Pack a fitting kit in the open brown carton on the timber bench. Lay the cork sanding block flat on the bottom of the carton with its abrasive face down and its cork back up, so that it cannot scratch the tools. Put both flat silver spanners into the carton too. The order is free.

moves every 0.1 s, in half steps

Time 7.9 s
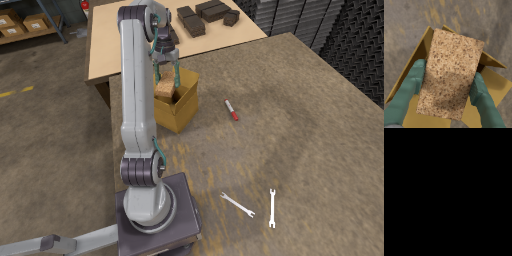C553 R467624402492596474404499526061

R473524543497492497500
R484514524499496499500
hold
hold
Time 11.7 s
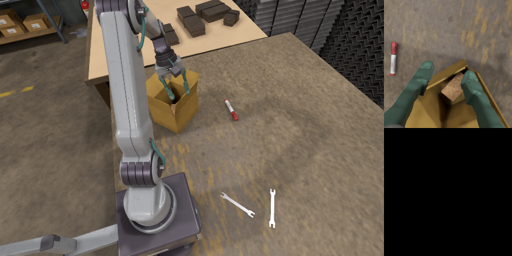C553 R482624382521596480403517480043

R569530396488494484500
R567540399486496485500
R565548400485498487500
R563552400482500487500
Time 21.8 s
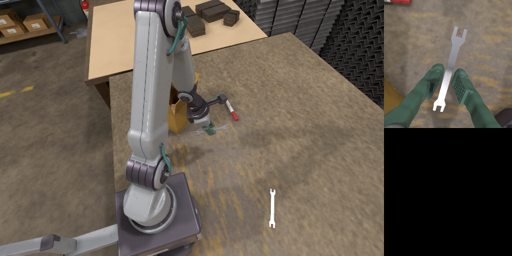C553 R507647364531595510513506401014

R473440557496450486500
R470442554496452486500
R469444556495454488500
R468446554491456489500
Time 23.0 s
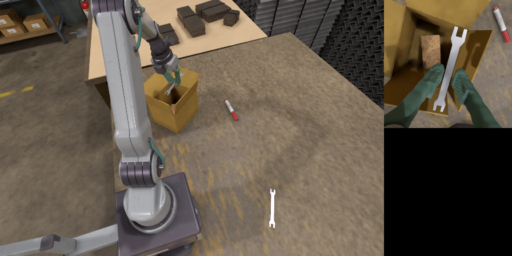C553 R473626406512598515588496452014

R462520539495486514500
R484512515499494507500
hold
hold
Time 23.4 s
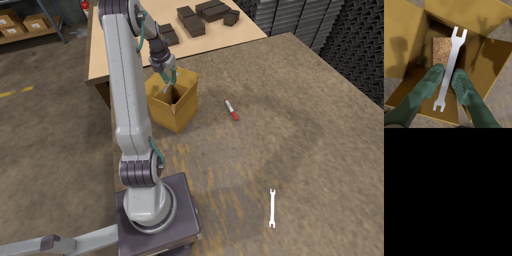C553 R469629410507599514590500456014

hold
hold
R501524499
R500552497
R498578496
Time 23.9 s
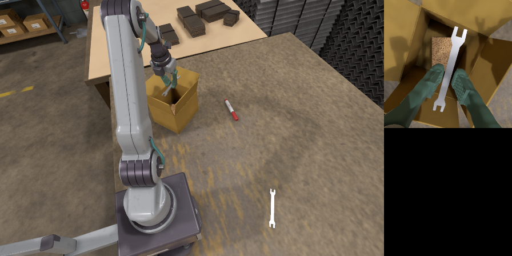C553 R470634409507599514590500456014

R498596496
R500606497
R500606500
R500600500
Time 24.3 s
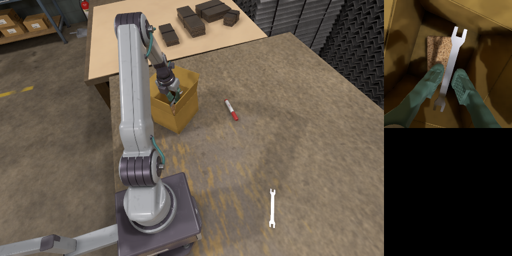C553 R470657409507599514590500455014

R500590500
R499566499
R499542499
R500524500
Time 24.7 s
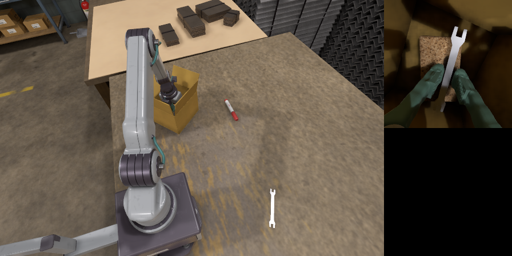C553 R469672409507599514590500455014

R500512500500500500510
R501504499500500500508
hold
hold
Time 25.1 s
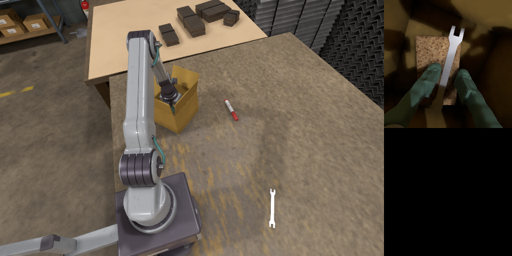C553 R470674409507599514590500455023

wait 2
R500486500
R500466500
R501432501
R501402501
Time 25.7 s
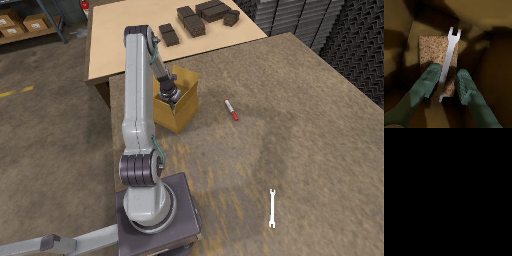C553 R470666409507599514590500456022

R501382499
R507376493500504497500
R520380480502512491500
R535390467504522487500
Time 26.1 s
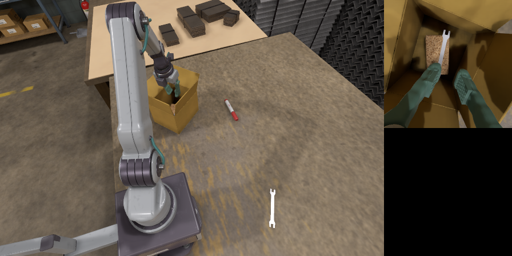C553 R472639407510598515588498452022

R558412447503538484500
R578438428503554481500
R590472417502562483500
R594498413502566483500
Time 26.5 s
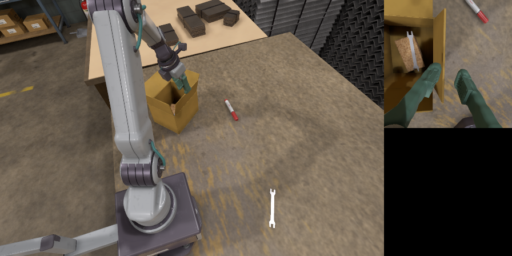C553 R487625392526596511564491424022

R594516410501566484500
R593526411499564483500
R591534410498562482500
R589540410496560480500
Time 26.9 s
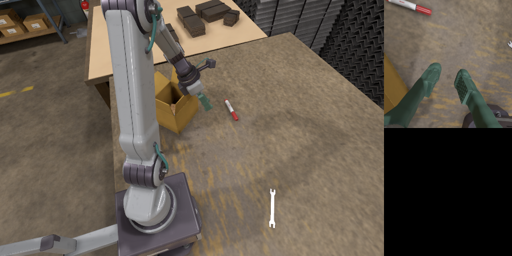C553 R507630373539592495521486403022

R586544410493556481500
R583548408492554479500
R580550408492552476500
R580550408491550474500
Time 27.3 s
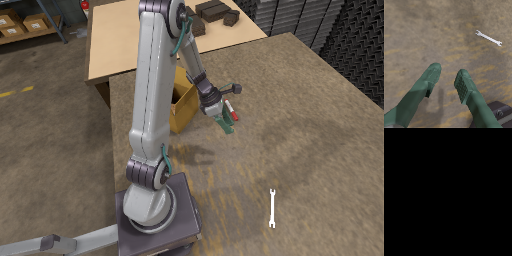C553 R526640353546584473478481404022

R579552409488546471500
R577554408487544470500
R574556408487540467500
R571560408487538464500
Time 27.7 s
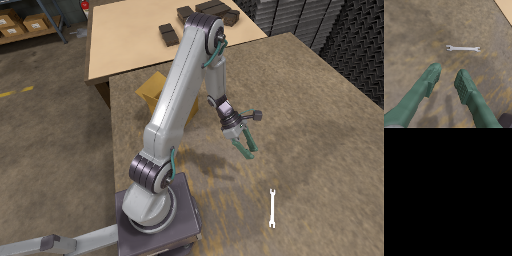C553 R543651333550570449444482419022

R567566413488532462500
R563572417489528461500
R555580426494522465500
R543582440497518473500
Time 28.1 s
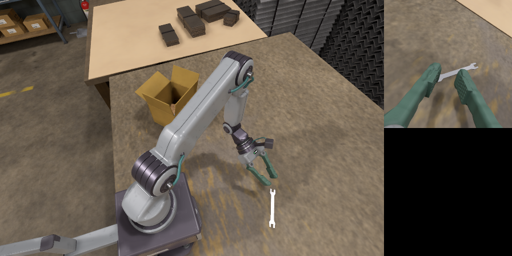C553 R557666315554551433424495435022

R525566463499510483500
R509544484
R501522496
R501508499
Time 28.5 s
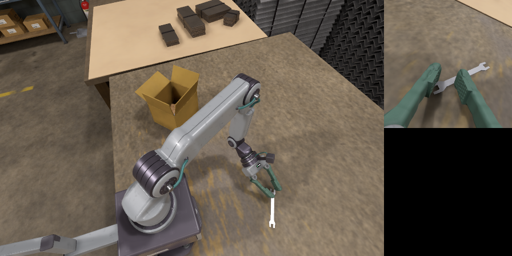C553 R560676310555546430421500439022

hold
R500502500
R499502499500500500485
R499506499
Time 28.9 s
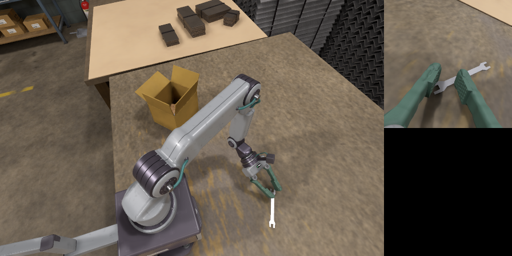C553 R560676310555547430421500438020

R500508497
R500510497
R500510497
R500510500
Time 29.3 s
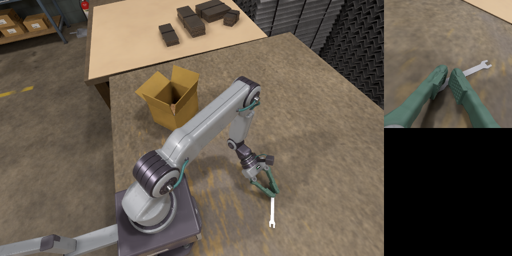C553 R560678310555546430421500438005

R500512500
R500512500
R500512500
R500500500
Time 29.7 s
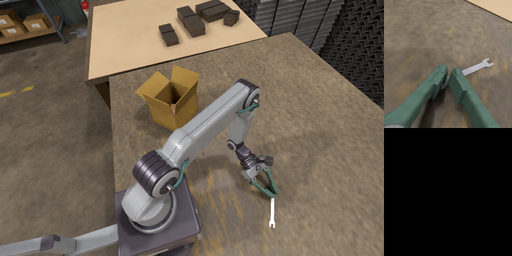C553 R560680310555546430421500439004

hold
hold
hold
hold
hold
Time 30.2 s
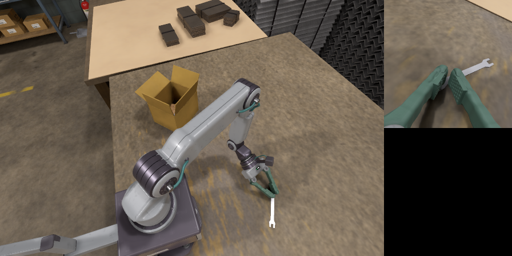C553 R560680310555546430421500438004

R500502500
R500504500
hold
hold
R497504506504500504500
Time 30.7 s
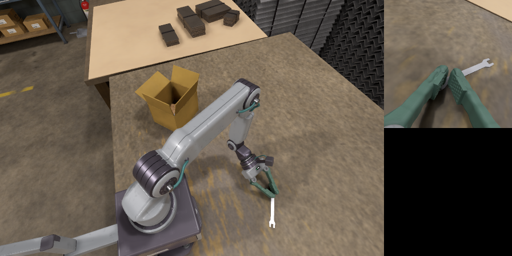C553 R560680310555546430421500438003

R494504513509500508500
R490504523512500511500
R486506533516500512500
R482506541519500515500
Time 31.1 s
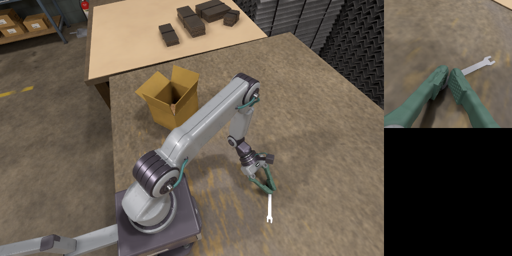C553 R558680314551556435421500439002

R480506546522500517500
R477506549522500517500
R475508552521500519500
R475508555519500517500
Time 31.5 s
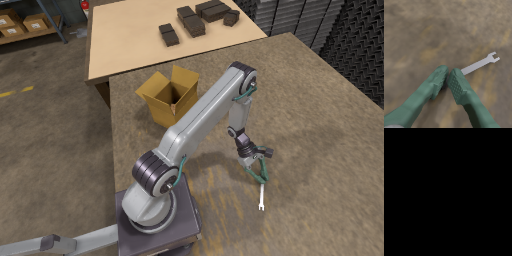C553 R554681324543571444421500439002

R475506558521500516500
R476506557521500516500
R476506557521500516500
R475506558519500515500
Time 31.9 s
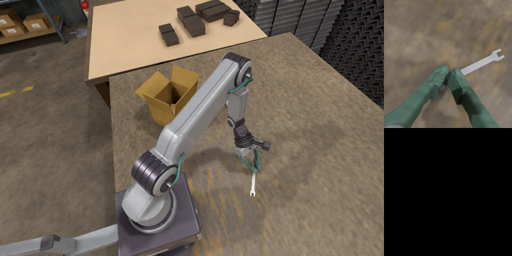C553 R549681336534583456421500439002

R476506557518500513500
R476506557518500513500
R475506558519498515500
R475506555518498513500
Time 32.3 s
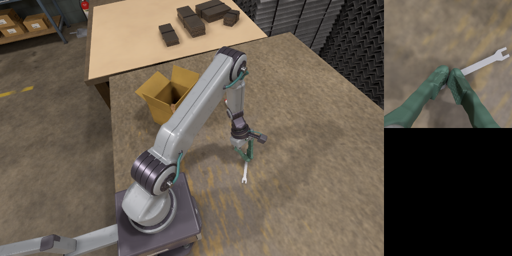C553 R543681348526591467421500439002

R476506557516500515500
R477506552515500513500
R480504544513500509500
R484504536510500507500
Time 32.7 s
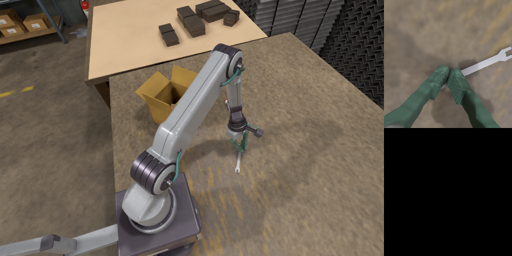C553 R539682359518596477421500439002

R489504528507500507500
R492504517506500505500
hold
hold
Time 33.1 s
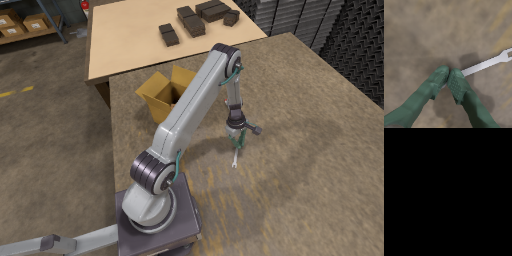C553 R537682363515597481421500439001

hold
R500494500
R497488500500502500510
R495486493501520501500
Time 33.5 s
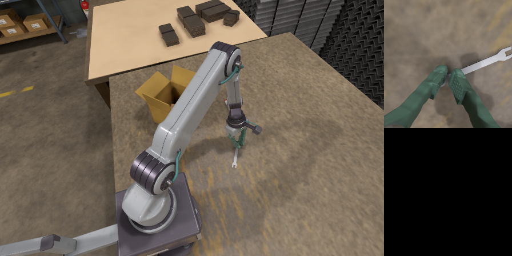C553 R537680363514597481419500441010

R491488486504540501521
R489490479506558500500
R487494478506568500507
R486498477506572503500
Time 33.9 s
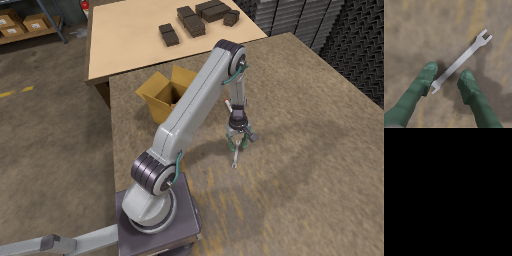C553 R534678359505598481402502482032

R486502477506572503500
R489502479504562501500
R492502485504548501500
R495502490503528500500
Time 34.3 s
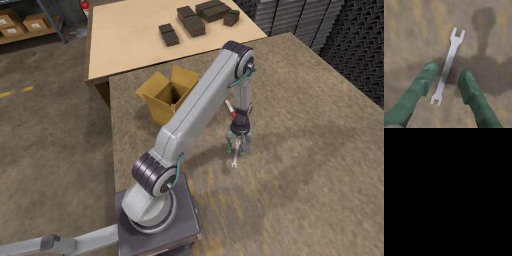C553 R532679354496599484403500525032

hold
hold
hold
R503508503
R506516503500500500500
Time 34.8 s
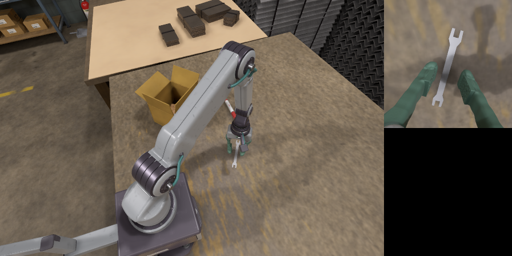C553 R532680355496599485403500526032

R504516501
R501512499
R500512500
R500512500
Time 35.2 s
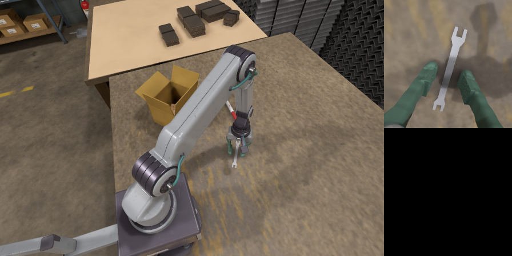C553 R533682355496599485403500526033

R500514500500500500490
R500514500500500500490
R500514500500500500490
R500514500500500500490
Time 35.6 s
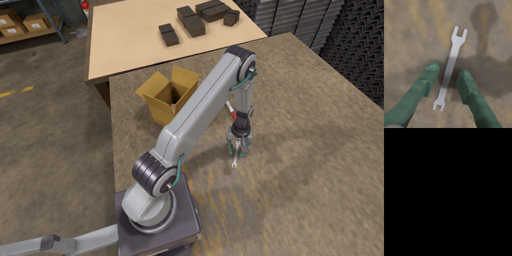C553 R533682355496599485403500526027

R500512500500500500490
R499512499500500500490
R499512499500500500490
hold
